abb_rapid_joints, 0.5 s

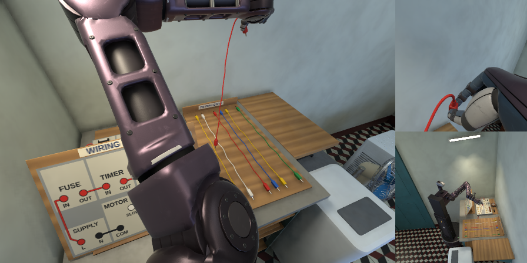R joints -49 147 -124 106 124 52 128, 29 -692 483, 17 -62 -77, -46 -74 49, 2, tips 15 28 104, 15 47 105, 6 38 53, -8 36 46, -19 35 42. Torso joints 695. Base. Head -80 42. Camera 64 -86 603, 13 -73 -67, -98 -17 0
MoveAbsJ [-49.0,146.8,-124.3,106.0,123.9,52.4,128.3], vmax, fine, tool0;
g_MoveTo 1.9;
Set_thumb [15.0,28.1,103.9];
Set_index [14.7,47.4,105.4];
Set_middle [5.6,37.9,52.9];
Set_ring [-8.3,36.0,46.5];
Set_little [-18.6,35.5,42.3];
Set_torso [695.4];
Set_base [0.0,0.0,0.0];
Set_head [-80.0,42.0];

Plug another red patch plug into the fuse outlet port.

MoveAbsJ [-48.8,146.7,-124.5,106.0,123.9,52.6,128.1], vmax, fine, tool0;
g_MoveTo 0.0;
Set_thumb [16.5,42.1,98.9];
Set_index [16.2,33.3,99.3];
Set_middle [5.6,37.9,52.8];
Set_ring [-8.4,35.8,46.7];
Set_little [-18.2,35.0,42.7];
Set_base [0.1,0.0,0.0];
